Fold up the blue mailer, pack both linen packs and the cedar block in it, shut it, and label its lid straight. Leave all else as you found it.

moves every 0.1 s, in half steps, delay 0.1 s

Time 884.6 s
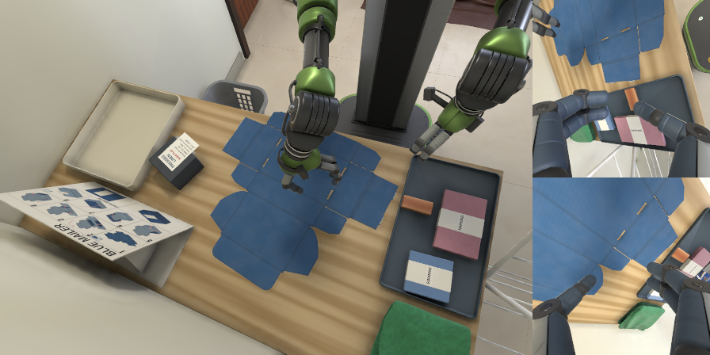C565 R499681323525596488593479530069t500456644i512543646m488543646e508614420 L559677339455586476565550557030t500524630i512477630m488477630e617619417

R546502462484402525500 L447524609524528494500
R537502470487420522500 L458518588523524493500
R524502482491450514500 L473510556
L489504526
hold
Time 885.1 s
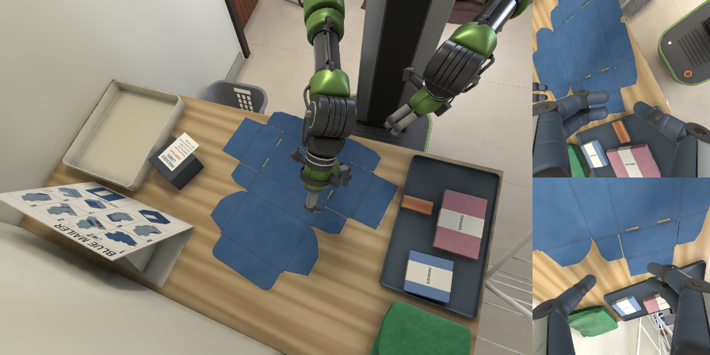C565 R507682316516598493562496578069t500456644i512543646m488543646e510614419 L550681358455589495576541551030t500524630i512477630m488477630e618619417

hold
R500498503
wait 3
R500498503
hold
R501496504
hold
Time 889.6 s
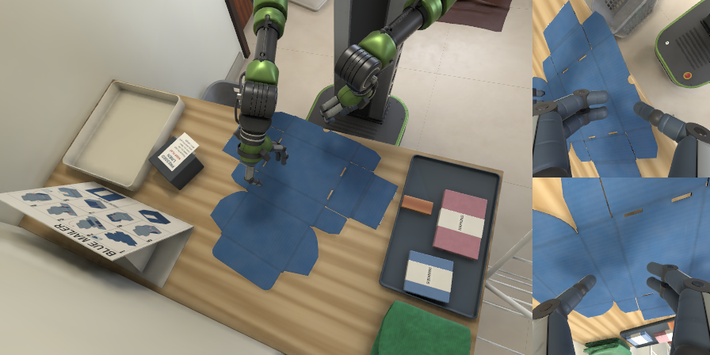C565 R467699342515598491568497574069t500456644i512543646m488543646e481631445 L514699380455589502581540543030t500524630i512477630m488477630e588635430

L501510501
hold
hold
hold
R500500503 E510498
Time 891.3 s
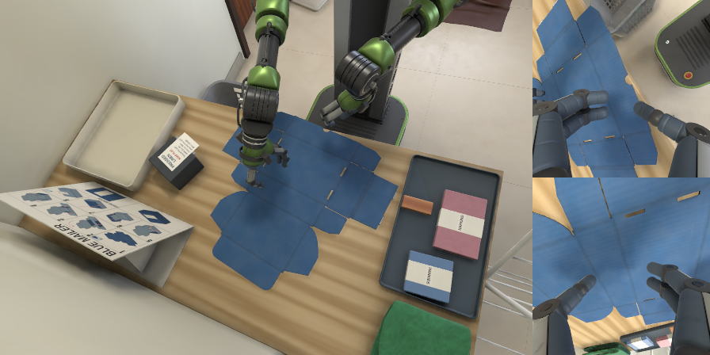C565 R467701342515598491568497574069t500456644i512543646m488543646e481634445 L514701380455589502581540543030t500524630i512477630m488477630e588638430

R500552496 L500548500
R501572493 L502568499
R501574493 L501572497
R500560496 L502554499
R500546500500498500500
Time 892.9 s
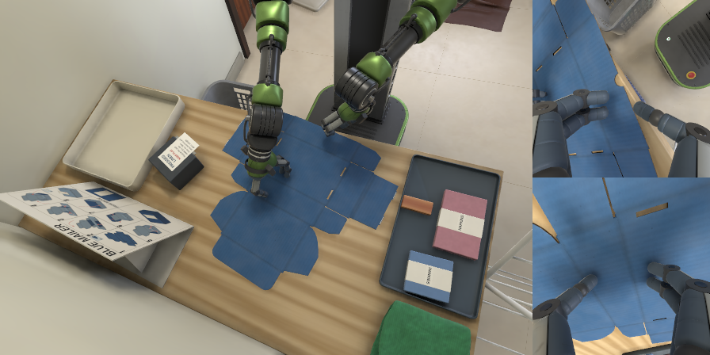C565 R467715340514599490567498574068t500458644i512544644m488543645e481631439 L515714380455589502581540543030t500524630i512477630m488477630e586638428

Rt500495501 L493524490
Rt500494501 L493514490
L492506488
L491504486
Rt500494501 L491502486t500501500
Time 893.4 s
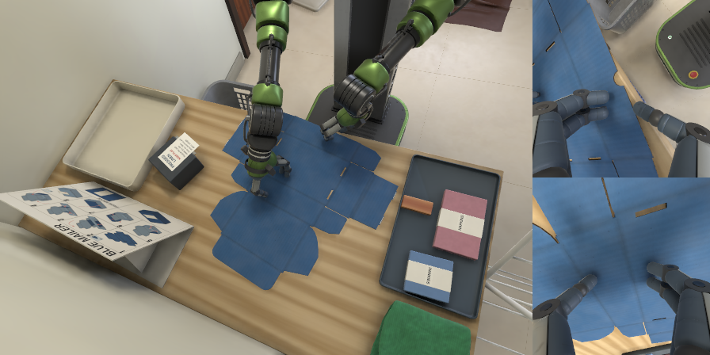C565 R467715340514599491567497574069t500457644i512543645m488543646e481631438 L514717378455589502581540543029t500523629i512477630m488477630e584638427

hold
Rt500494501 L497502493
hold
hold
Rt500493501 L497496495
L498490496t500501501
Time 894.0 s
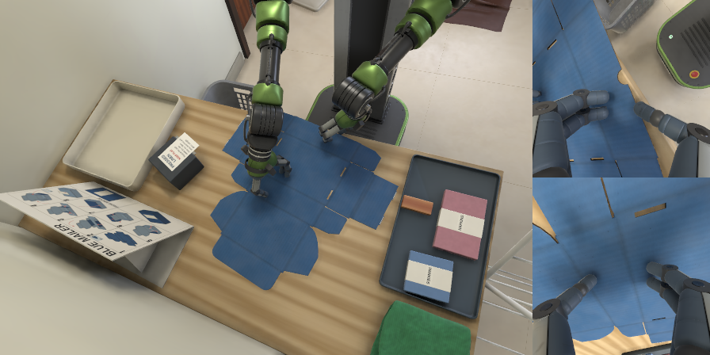C565 R467715340514599490567498574069t500457644i512542645m488543645e481631439 L513717377455589502581540543030t500524629i512477630m488477630e583638425

Ri500500501 L504490503
L506494508t500499500
L507504510
L503512507
Ri500500501 L500512500
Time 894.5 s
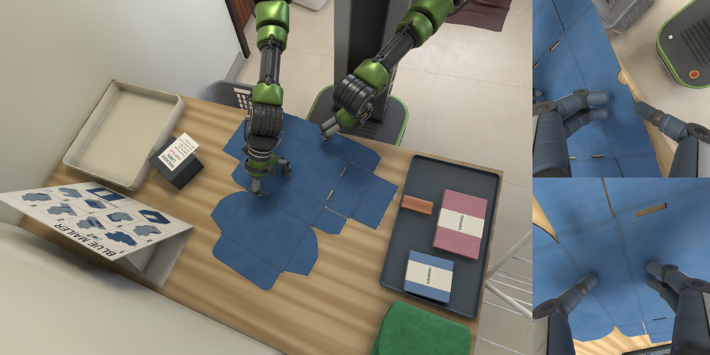C565 R467715340514599490567498574069t500457645i512543645m488543646e481631439 L513716378455589502581540543030t500525630i512477630m488477630e584638426

Rt500492500 L495508494
L492504488
L491502486
R502520504501500497500 L492496488
Ri500501501 L496490491
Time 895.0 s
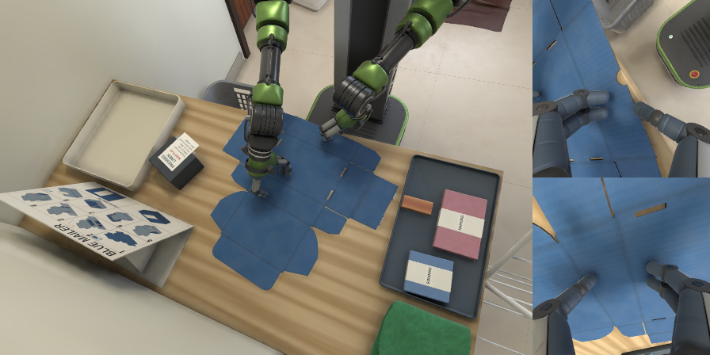C565 R467715340514599490567498574070t500456644i512542645m488543646e481631439 L513717377455589502581540543029t500523629i512477630m488477630e583638426

L496480491
L496470491
Rt500494500 L492458488
L488450484
Rt500495500i500502501 L484446476
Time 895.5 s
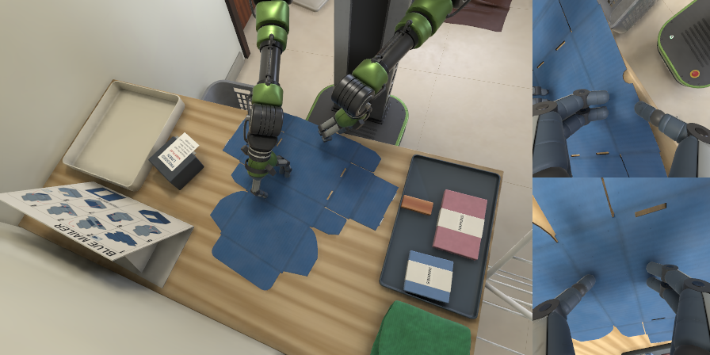C565 R467715340514599490567498574071t500455644i512542645m488543646e481631439 L512713376455589502581540543031t500525630i512477630m488477630e583638425

L481448469
L476452463
L473460457
L468468451
R501520506t500496501 L466478448
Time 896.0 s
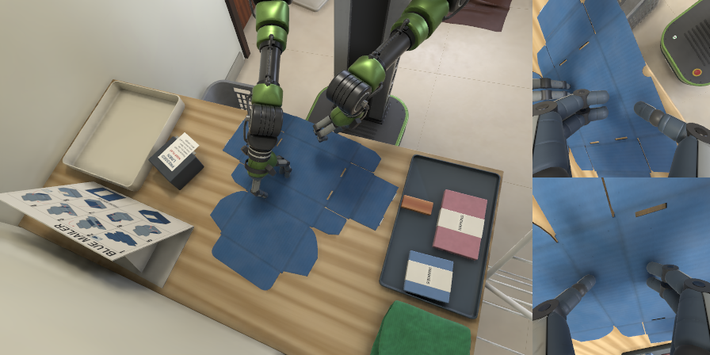C565 R467715340514599490567497574071t500455644i512543645m488543646e481631439 L508704370455589502581540543030t500524630i512477630m488477630e580638422

Ri500502502 L464488444
L464498444
L467510445
L469520448
L473534457
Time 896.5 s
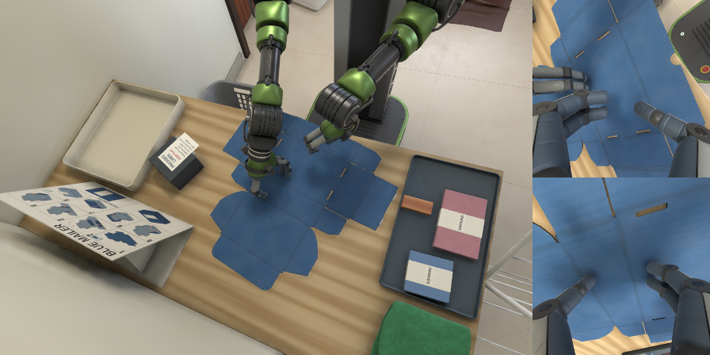C565 R467715340514599490567497574070t500456644i512543645m488543645e481631439 L502701359455589502581540543030t500524630i512477630m488477630e571636413

L477544466
L485548478
L491548486
L497546493
L498538496
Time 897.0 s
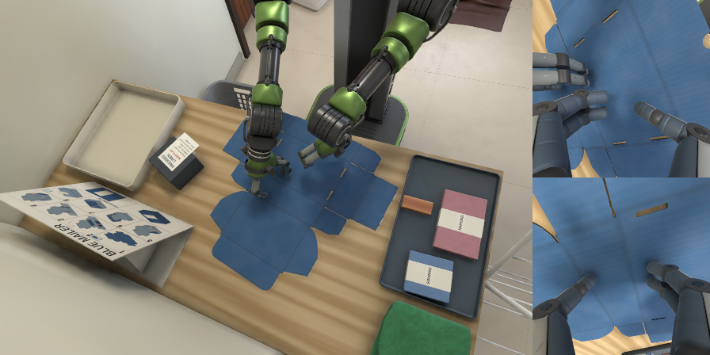C565 R467715340514598490567497574070t500456644i512543645m488543646e481631439 L498710353455589502581540543030t500524630i512477630m488477630e565634405

L501506502
L505470506498498501500
L512444512492494502500
Ri500501501 L519434516482488504500
L523436520472484507500
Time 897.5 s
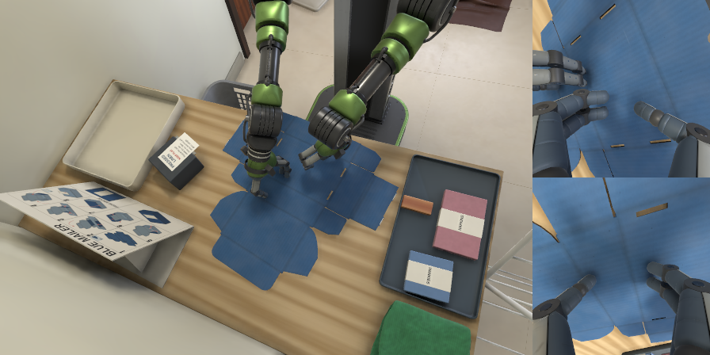C565 R467715339514598490567497574070t500456644i512543645m488543645e480631439 L498708353455589499580541543030t500524630i512477630m488477630e568635409

L527440520464480508500
L532444520460476510500
L538448519461476512500
L564460514469478510500
L594476506477482509500
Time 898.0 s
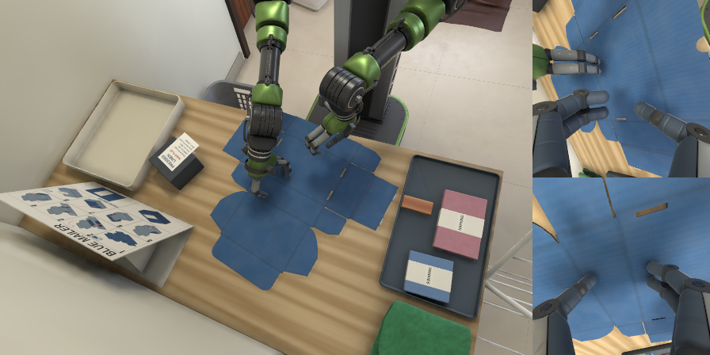C565 R467715340514598490567497574070t500456644i512543645m488543645e480631439 L503698356452584475572554543030t500524630i512477630m488477630e580638422

L619492499489486505500
L632504494495490504500
L636508493502492504500
L629510492504492503500
Rt500496501 L595508495
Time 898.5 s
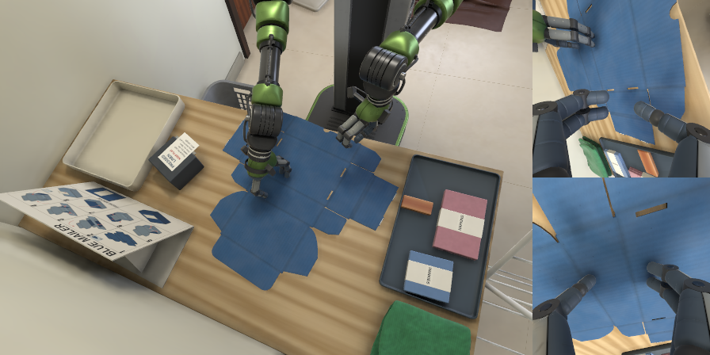C565 R467715340514598490567498574070t500456644i512543645m488543645e480631439 L525695356451579463566561544030t500524630i512477630m488477630e593637437

Rt500496500 L554506496
hold
Rt500497500i500502501
hold
hold
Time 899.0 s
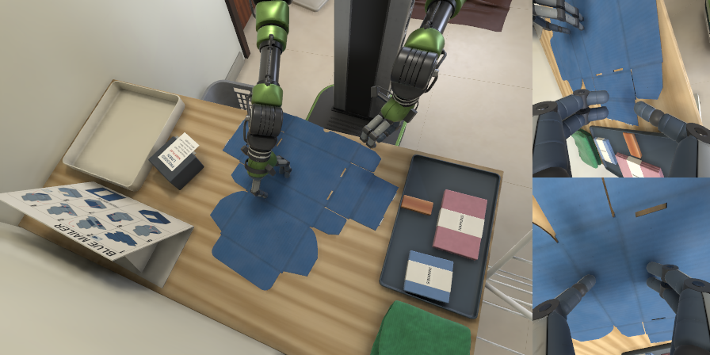C565 R467715340514598490567497574070t500456644i512543645m488543645e480631438 L537696356452579463564561547030t500524630i512477630m488477630e594636443

hold
L480516523512510497500
L460534546522518494500
L440546564531526490500
L434552571534530488500
Rt500498501 L433554574536532487500
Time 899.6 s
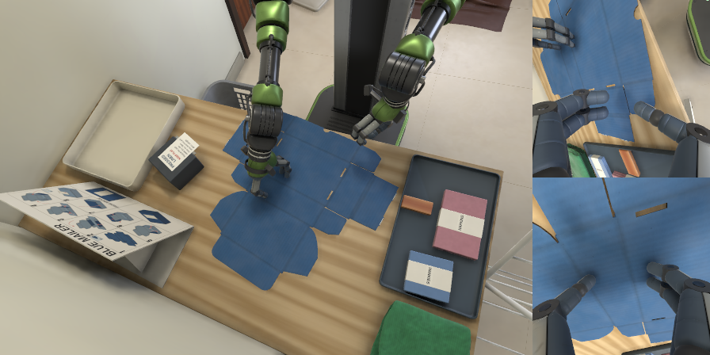C565 R467715340514599490567497574070t500455644i512543645m488543645e480631438 L530702364452585479572552546030t500524630i512477630m488477630e592637438

L435556573535530490500
L449562555527524492500
L464566535520516495500
L479560517
L488546503
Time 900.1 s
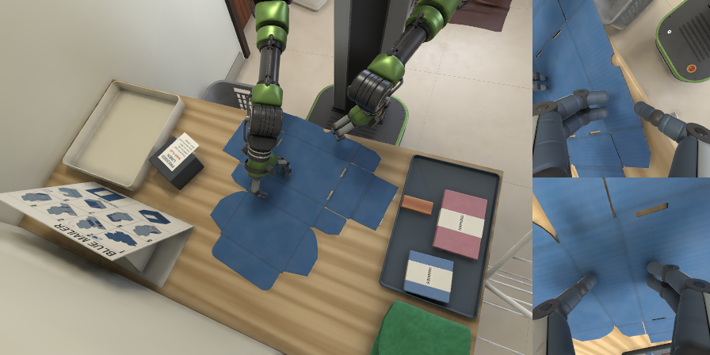C565 R467715339514598490567498574070t500456644i512544645m488543646e481631439 L521714375455589501581540543030t500524630i512477630m488477630e587638429

L492528493
L492514488
L491506486
L491504486
L492502488
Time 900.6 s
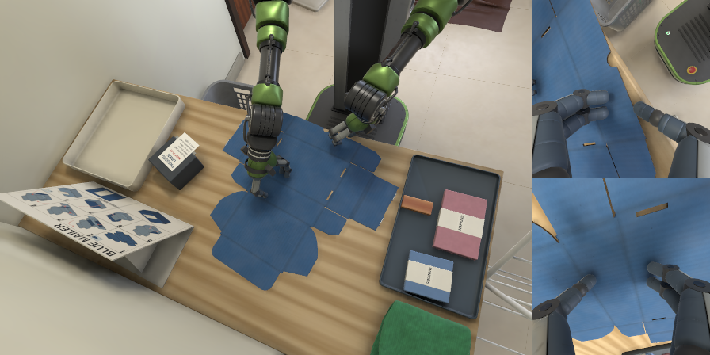C565 R467715340514598490567498574070t500456644i512543645m488543646e481631439 L519717373455589502581540543029t500524629i512477630m488477630e585638427

hold
Ri500501502
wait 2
L497502495
Ri500501501 L495502494t500501501
L495500494
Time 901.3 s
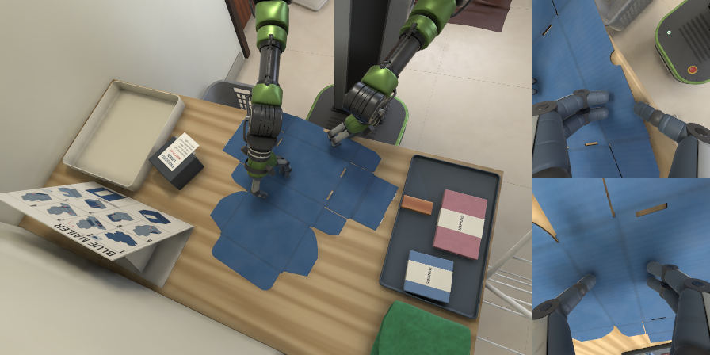C565 R467715340514598490567497574070t500456644i512543645m488543646e480631438 L519717372455589502581540543030t500524629i512477630m488477630e584638426

L497498493
L497496495
L497494495
L498490496t500499500
L498488496
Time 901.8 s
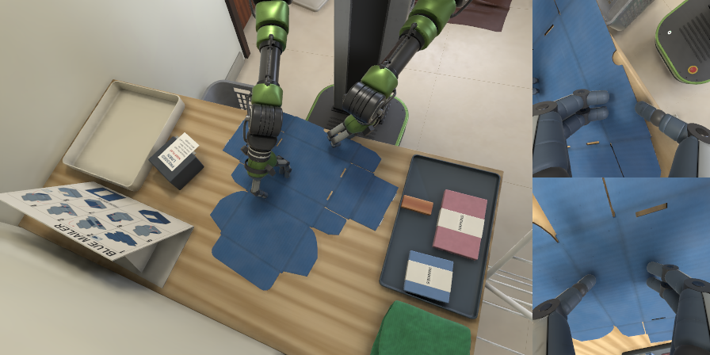C565 R467715340514598490567498574070t500456644i512543645m488543645e480631438 L518717372455589502581540543032t500526631i512477630m488477630e584638426

L498484496t500497499
L498486496
Rt500498500 L498488496t500496498
hold
Lt500495498
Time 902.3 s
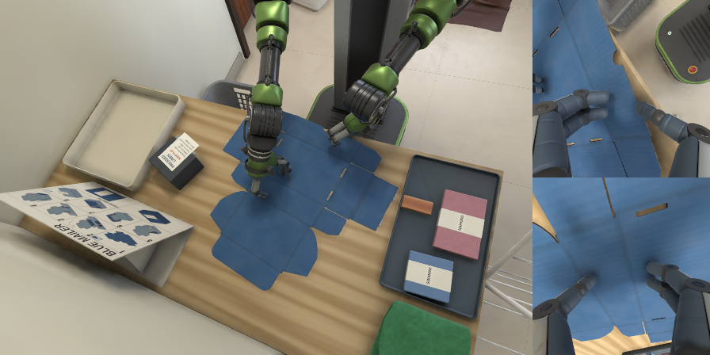C565 R467715340514598490568497574070t500456644i512543645m488543645e480631438 L518715372455589502581540543032t500526630i512477630m488477630e584638426

hold
Rt500499501 Lt500495498
Lt500495498
Lt500495498
L496490495t500495498
L494484492t500494497
L490474489
L488466484
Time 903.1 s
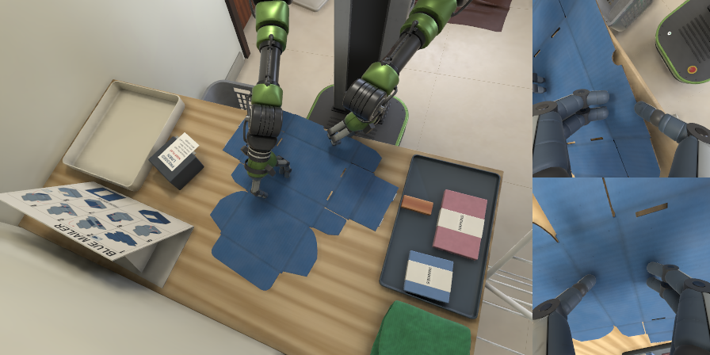C565 R467715339514598490568497574070t500455644i512543645m488543645e480631438 L518713372455589502581540543031t500525630i512477630m488477630e584638426

L483458479
Ri500502502 L480454472
L474454464t500493497
Rt500501500 L468454456t500492497
L462460447t500491497
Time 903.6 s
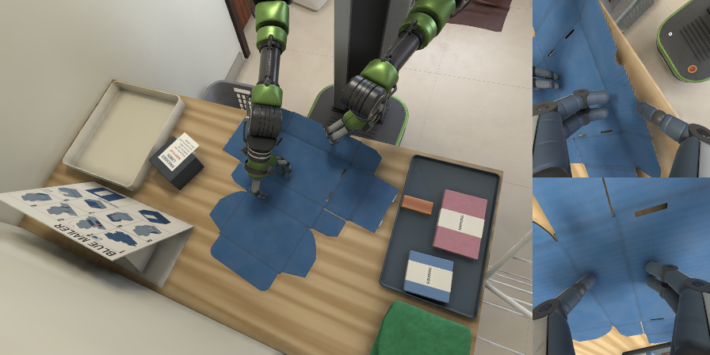C565 R467715339515598491568497574071t500454645i512541645m488543646e480631438 L516706368456590502581539543032t500527630i512477630m488477630e582638424

Rt500502500i500504502 L459470442t500491497
Rt500502500 L458482440
Rt500502500 L458492440
Ri500504501 L458504440
Rt500502500 L462516443t500498500
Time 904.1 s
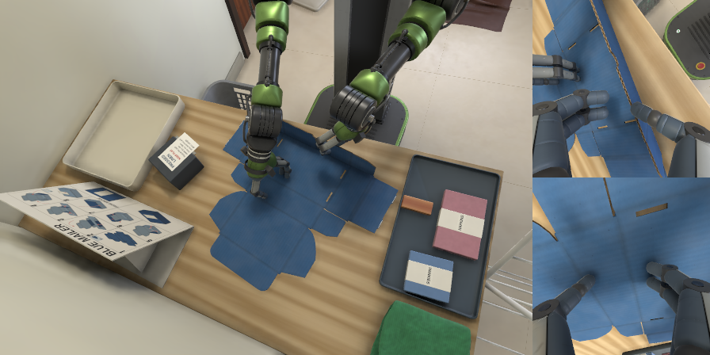C565 R467715339515598490567497574071t500455644i512542645m488543646e480631438 L509701358455589502581539543025t500520627i512477630m488477630e575637416

Rt500502500i500504501 L468530451t500500501
L475544461
Rt500502501 L483550475t500502502
L489552485t500504503
L494548492t500505503
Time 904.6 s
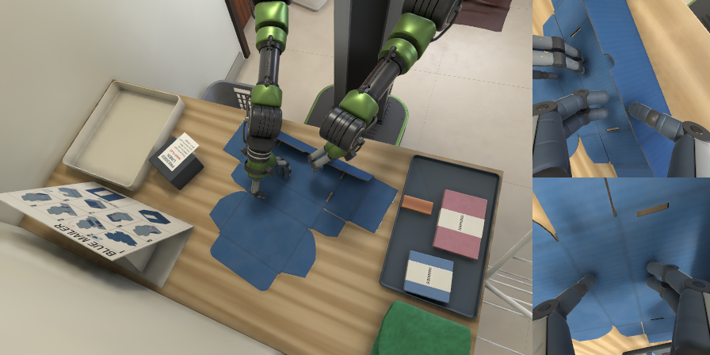C565 R467715339515598490567497574070t500456644i512543645m488543645e480631438 L504709349455589502581540543024t500518627i512477630m488477630e567634406

Rt500502501 L496542497t500507504
L501516502t500509506
Rt500504500 L503484505498500501500t500513508
Ri500506501 L510460511488494503500t500516509
Rt500504500 L517442516478488506500t500515508
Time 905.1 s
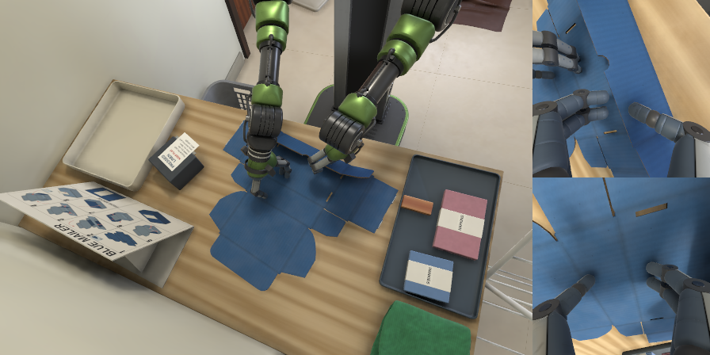C565 R467715339514598490568498574071t500455644i512543645m488543645e480631438 L504709349456590501581540543026t500520628i512477630m488477630e567634405

L526436521467482509500
Ri500503502 L532436525461478512500
Rt500502501 L543440526458474514500t500499500
Ri500503502 L559446525458472514500t500497498
L587464520469476510500t500495498
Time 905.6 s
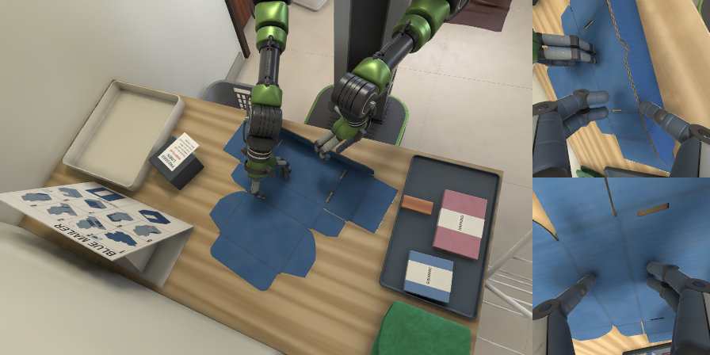C565 R467715339515598490567497574070t500456644i512543645m488543645e480631438 L509698352452584476573554542038t500532633i512477630m488477630e579638421

L615484514484482508500t500495497
L637502508496488506500t500495498
L639510507503490505500t500496498
L603510506
L560506505
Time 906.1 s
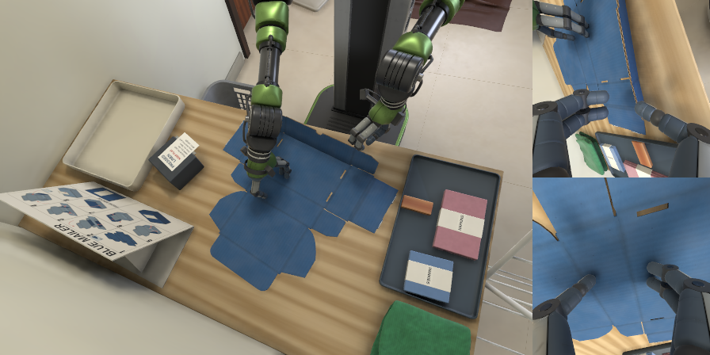C565 R467715339514598490567497574070t500456644i512543645m488543645e480631438 L534696354451579463565561545031t500525630i512477630m488477630e593637441

hold
Rt500504500i500504501
L501500502
hold
L500504500
Ri500503501 L499526489
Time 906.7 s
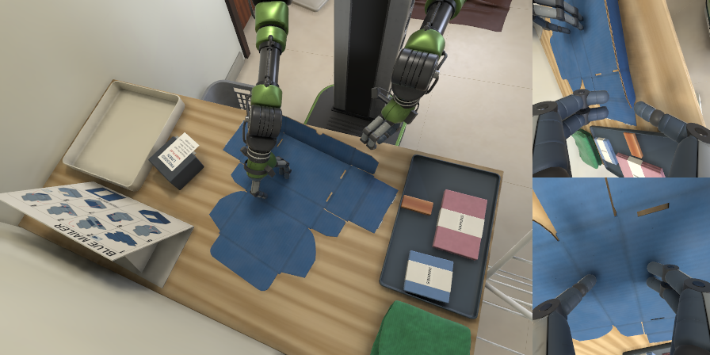C565 R467715339514598490567497574070t500456644i512544645m488543645e480631438 L537696355451579463564561546030t500524630i512477630m488477630e593636443

L496550478500502500500
L492564469
L487568464500504500500
L484564461499504498500
L478554459498508496500
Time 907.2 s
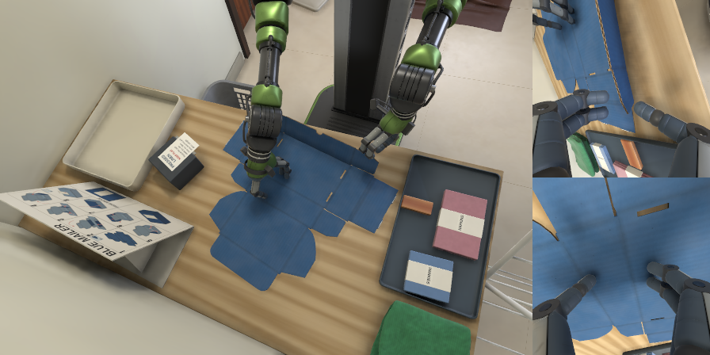C565 R467715339514598490567497574070t500456644i512543645m488543646e480631438 L536705351451579464565561545030t500524630i512477630m488477630e591637439

L469538457495520494500
L460520457490536489500
L449506462484556485500
Ri500502501 L441494469480572481500
L436488482475584481500
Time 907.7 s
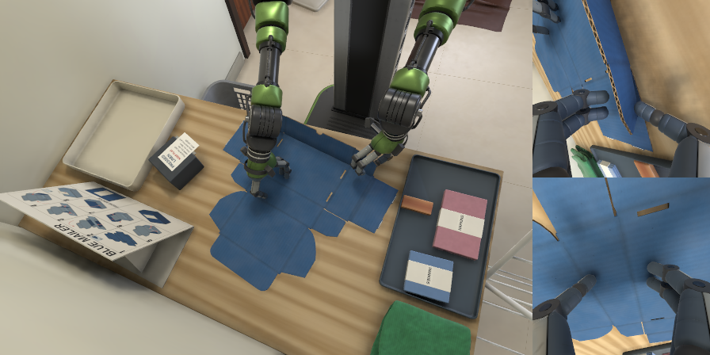C565 R467715339514598490567497574070t500456644i512544645m488543645e480631438 L530712343449580469574560531030t500524630i512477630m488477630e586638429

L431482495472590482500
L433480512471590485500
L433480523472588487500t500499500
Rt500503501 L436484533476574487500
L438492543481556484500
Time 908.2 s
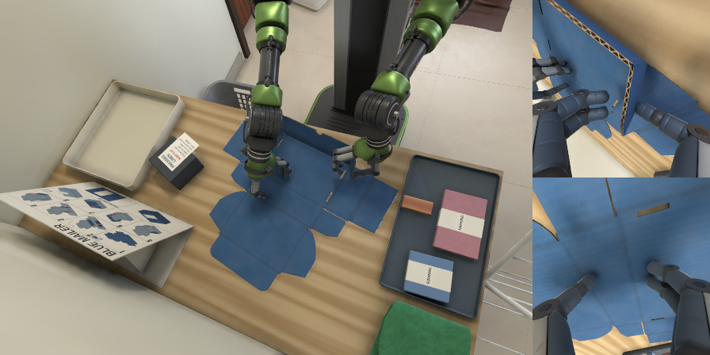C565 R467715339514598490568498574070t500456644i512544645m488543646e480631438 L517709342445582486582551474031t500525630i512477630m488477630e582638424

L443500552489536481500
L451506561492520479500
L466508567495510480500
L479506572498504486500
L495504569
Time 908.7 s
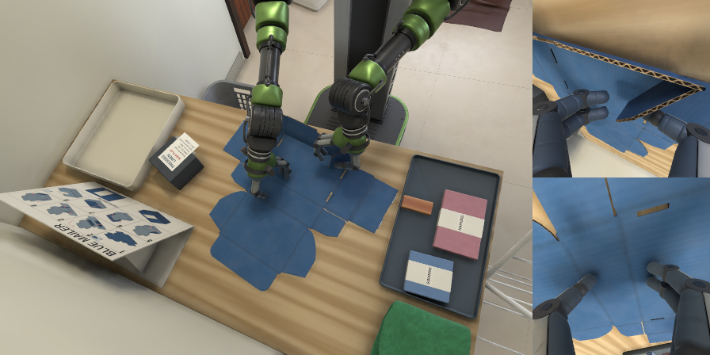C565 R467715339514598490568498574070t500456644i512543645m488543645e480631438 L507709352452588492577538449030t500524630i512477630m488477630e581638424

Rt500503500i500501502 L503502558500500496500
L505496520t500499499
L502488481501500502500
L499480452503500505500
Ri500502501 L500472440502500508500
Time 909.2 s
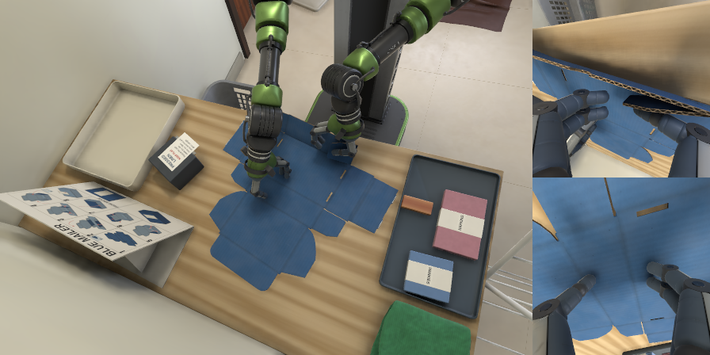C565 R467715339514598490567497574070t500455644i512543645m488543646e480631438 L507709360456589492578534448029t500523629i512477630m488477630e584638426

L506458444503498510500
L514444451501498511500
L522434458502496513500t500501501
Ri500501501 L525434464502498513500
L518452473501498511500
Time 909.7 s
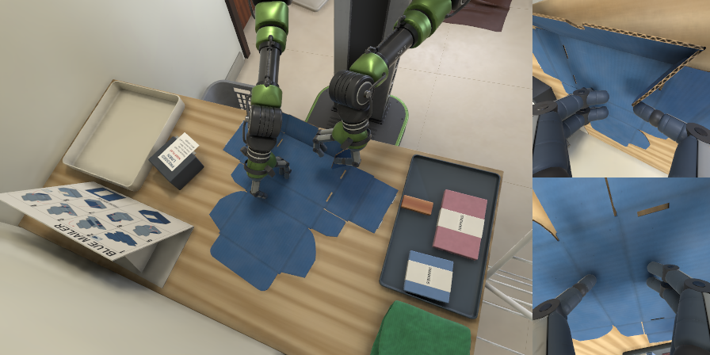C565 R467715339514598490567497574070t500456644i512544645m488543645e480631438 L508701350450586493576540449029t500524629i512477630m488477630e582638424

L510472484
hold
hold
hold
hold
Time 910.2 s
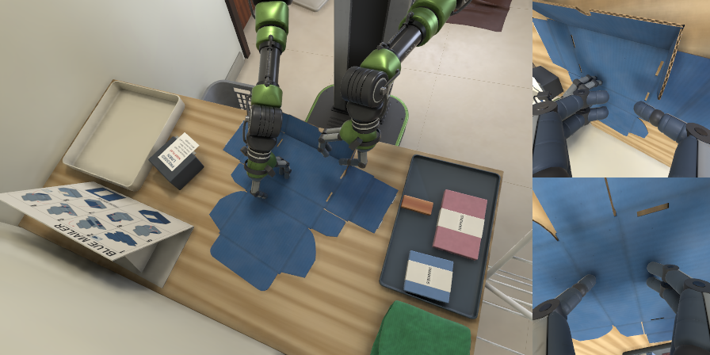C565 R467715339514598490567498574070t500456644i512543645m488543646e480631438 L510694346446584493575544450030t500524630i512477630m488477630e583638425

hold
hold
L514500464503488496500
L527500427504476494500
Ri500501502 L540500394505468491500
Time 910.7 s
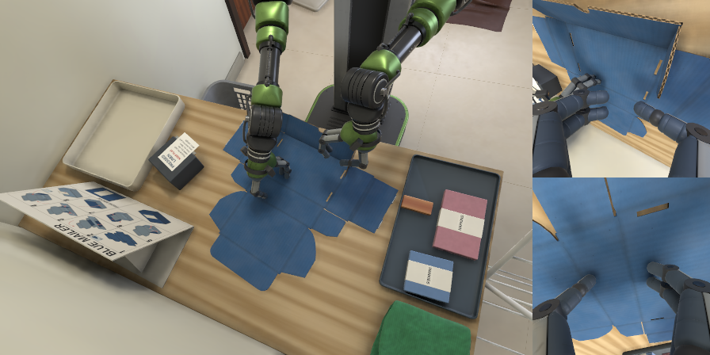C565 R467715339514598490567498574070t500456644i512543645m488543646e480631438 L511694344447584492576544452030t500524630i512477630m488477630e582638424

L541504383506464490500
L534510377507464492500
L522520379507464492500
Rt500504501 L501536382508466494500
Ri500501501 L479552390508468494500
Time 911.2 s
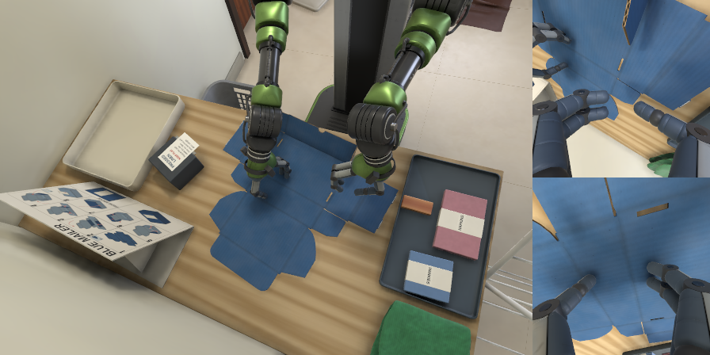C565 R467715339515598490567497574070t500456644i512543645m488543645e480631438 L518697321454587484587541473030t500524630i512477630m488477630e574636410

L461562399507468497500
Rt500504500 L449570411507470497500
L458574440
L473574471
Ri500500501 L488564494
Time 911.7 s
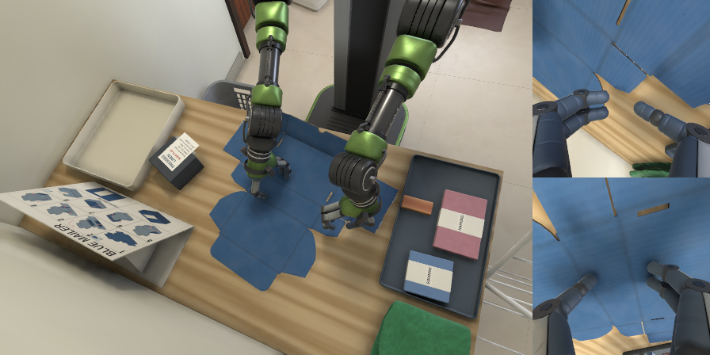C565 R467715339514598490567498574070t500456644i512544645m488543645e480631438 L510710303459589481591540492030t500524630i512477630m488477630e560626386

L494548505
L493530508
L489516510
L487508511
L485502511
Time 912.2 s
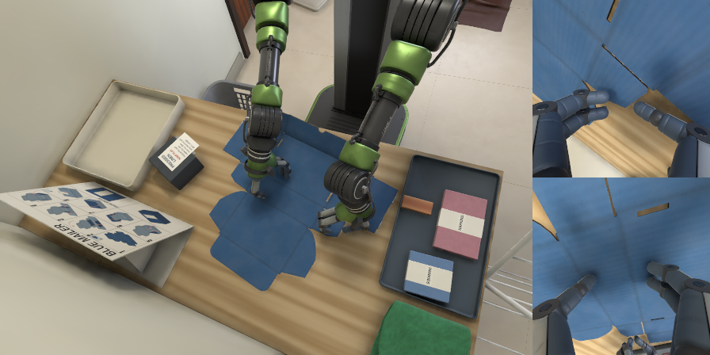C565 R467715339514598490567498574070t500456644i512543645m488543645e480631438 L508717303460589480591540493029t500524629i512477630m488477630e555621381

hold
hold
Ri500500502
Lt500498500
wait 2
R503514510i500500501 Lt500497500
R502506508502502499500 L495504507
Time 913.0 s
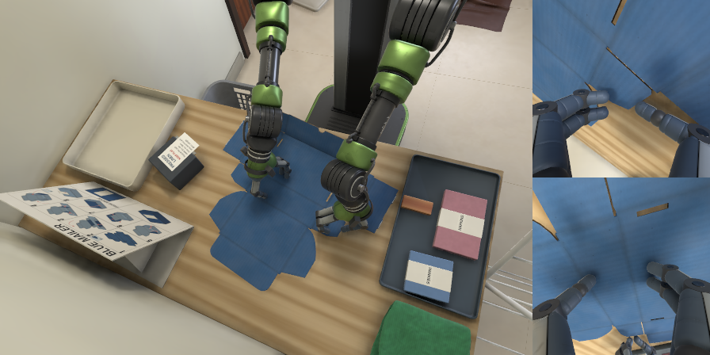C565 R467715339514598490567497574070t500456644i512543645m488543646e480631438 L507717304460589480592539493031t500526630i512477630m488477630e555621381

R501498506502504499500 L490504511
R496492506 L485504514t500496499
R489490510499504498500 L481504516t500497500
R478490515t500501500 L481502516500498500500t500498500
R470494521t500498500i500500499 L481498516t500500501
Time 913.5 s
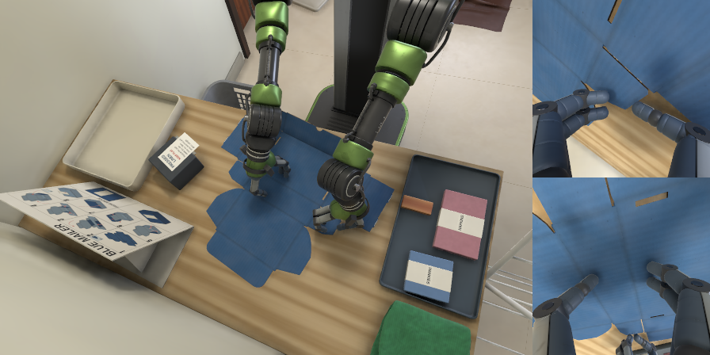C565 R466714340515598491569497572067t500459644i512543646m488543645e481632439 L505718305460590480592539493027t500522629i512477630m488477630e554621381

R469498524500500500500t500497500 L484498517t500501501
R477506517 L488498512t500502501
R485514511t500498500
R496522506 Lt500502500
R499522503
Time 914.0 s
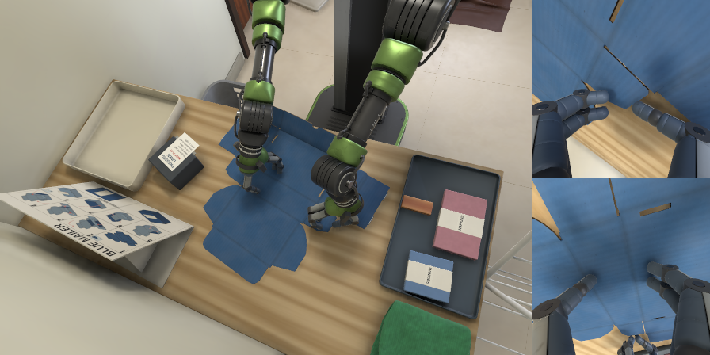C565 R461715343515598490569497572069t500457644i512543645m488543645e479633442 L502718307460590480592539494028t500522629i512477630m488477630e553621382

R502522504 L497500504t500502501
Rt500497500 L495500504t500502501
Ri500499501
Rt500496501
hold
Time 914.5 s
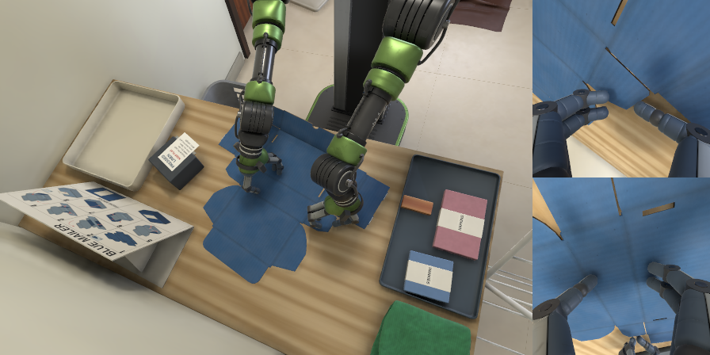C565 R461715342514599490569498572068t500459644i512544644m488543646e479632441 L502717307460590480592539493030t500525630i512477630m488477630e552620382

Rt500495501
Rt500494501i500498502
hold
Rt500493501i500497502 L496504502
L495504503501502502500
Rt500493501 L491504504501504502500
Rt500492501
Lt500499500
Rt500492501 L493504503500502500500
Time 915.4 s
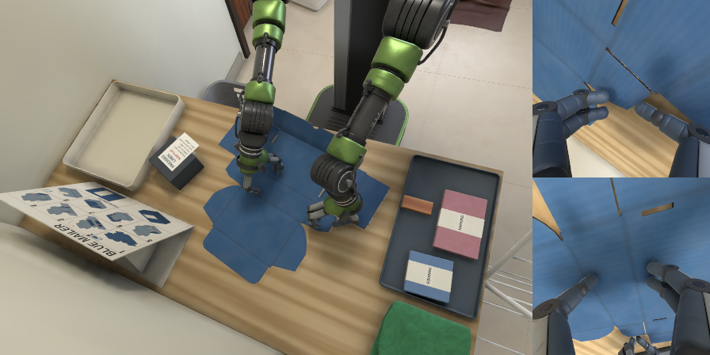C565 R461715343514599490569497572068t500458644i512543645m488543646e479632441 L502717307460589480592539492031t500526630i512477630m488477630e552620381

Rt500492501 Lt500498500
hold
Rt500491501 Lt500497500
hold
L495498503t500496500
Rt500491501 L496492502
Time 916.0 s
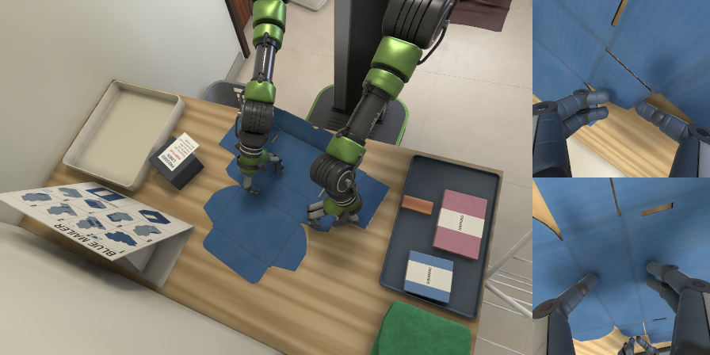C565 R461715343514599490569498572069t500457644i512543645m488543646e479632441 L502717308460590481592539491032t500526630i512477630m488477630e552620382

Rt500490501 L503490496t500495500
L507494492t500495499
Rt500490500 L507502492t500495498
Rt500490500 L505510496
Rt500490500 L498512501t500500499
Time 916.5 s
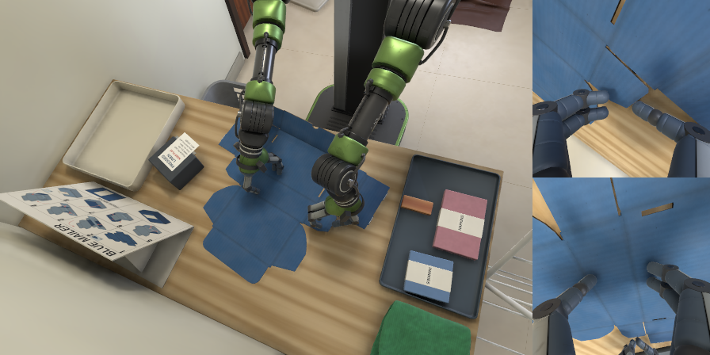C565 R461715343514599490569498572070t500456644i512543645m488543645e479632441 L503716307460590481592539491028t500522629i512477630m488477630e553621382

L493508503t500502500
L487504506
L486500509t500502500
Rt500492500 L488496508t500501500
L491490509
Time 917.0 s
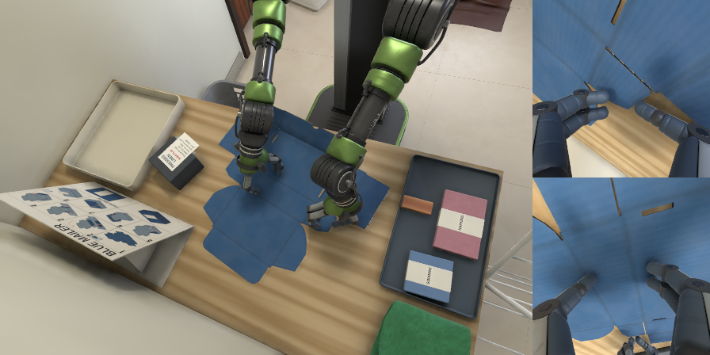C565 R461715343514599490569498572071t500455644i512543645m488543645e479632441 L502717307460589480592539491032t500526629i512477630m488477630e552620381

L493480508t500498500
L490470507t500496499
Rt500493500 L485458511t500495499
L480452514t500494498
L472448520t500493498
